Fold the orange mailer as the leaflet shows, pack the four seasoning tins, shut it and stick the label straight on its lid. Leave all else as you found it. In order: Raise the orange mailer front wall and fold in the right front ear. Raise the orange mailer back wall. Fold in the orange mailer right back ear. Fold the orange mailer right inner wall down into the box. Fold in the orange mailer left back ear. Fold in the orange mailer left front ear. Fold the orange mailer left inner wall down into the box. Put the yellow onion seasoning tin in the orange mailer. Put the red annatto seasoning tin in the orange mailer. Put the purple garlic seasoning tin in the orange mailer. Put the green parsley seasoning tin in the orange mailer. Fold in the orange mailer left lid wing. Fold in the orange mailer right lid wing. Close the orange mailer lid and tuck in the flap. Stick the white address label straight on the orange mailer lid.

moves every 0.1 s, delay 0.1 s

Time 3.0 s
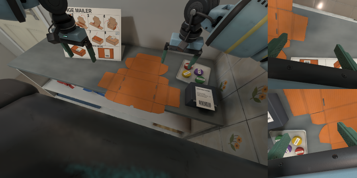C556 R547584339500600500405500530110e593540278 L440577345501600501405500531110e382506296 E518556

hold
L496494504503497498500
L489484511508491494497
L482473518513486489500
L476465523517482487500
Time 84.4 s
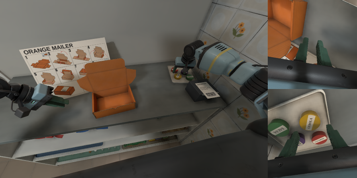C548 R579616391506596529402500518063e605559303 L420600315547584527419553477020e361563231 E488548

R500502500500518500500
R500502500500518500500
R500502499500518500500
R500502499500518500500
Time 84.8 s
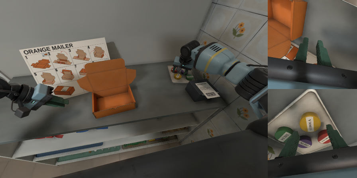C548 R579617390514596526412500548063e601560305 L420600315547584527419553477020e361563231 E488548

R501502499500518500500
R500502499500518500500e491497505
R500502499500518500500
R500502500500518500500
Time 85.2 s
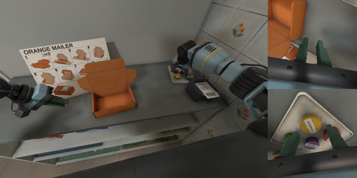C548 R579618390521596521429500570063e597559307 L420600315547584527419553477020e360563231 E488548

R500505499500517500500
R500509499500515500500
R500514499500509500500
R500518500500503500475
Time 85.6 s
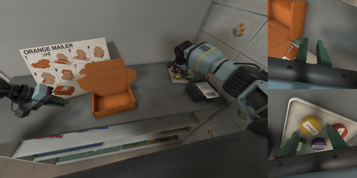C548 R579621390525596515448500585063e592561309 L420599315547584527419553477020e360563231 E488548

R500513500
hold
hold
R500497500
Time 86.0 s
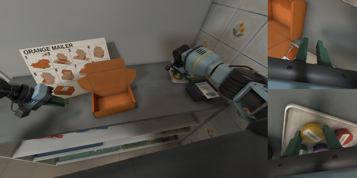C548 R579625390525596515449500586050e591562309 L420599315547584527419553477020e360563231 E488548

R499485499
R496472497500498500500
R482469488500492500500
R465475476500485500500e518491494
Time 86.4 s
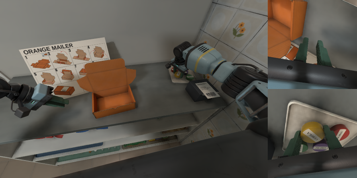C548 R577617388525596516446499584050e595559308 L420599315547584527419553477020e360563231 E488548

R455483470500481500500e516494494
R451488467499479500500e510497496
R449491465499477500500e505499498
R449489466499477500500
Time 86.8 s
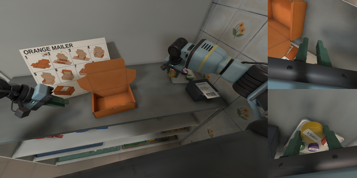C548 R560610377520595522427500568050e600557306 L420600315547584527419553477020e360563231 E488548

R449490465499478500500
R448491465499478500500
R448491466499478500500e484497508
R447491468500479500500
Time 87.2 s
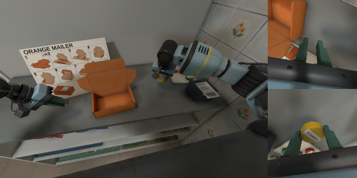C548 R538605362512595528408500539050e598558307 L420599315547584527419553477020e360563231 E488548

R445494473500482500500
R442497478499485500500
R440498483499486500500e456499512
R439499485500487500500e454498510
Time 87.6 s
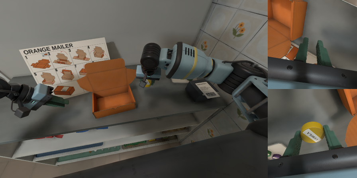C548 R510603349503596529400500509050e580557313 L420599315547584527419553477020e360563231 E488548

R440500485500488500500e452499507
R440501485500488500500e450500504
R439499486501488501500e450498501
R440500485501488501500e450499498
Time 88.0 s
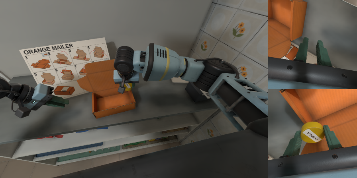C548 R486603343499596529400501493050e564557316 L420600316547584527419553477020e360563231 E488548

R443501485500489501500e451498494
R449503487500490500500
R464511491500493500500
R482520495500496501500
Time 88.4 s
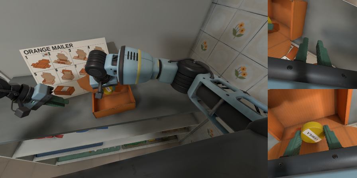C548 R461603337493596529403500476050e542556313 L420599316547584527419553477020e361563231 E488548

R494515499
hold
R500500500500500500500
hold
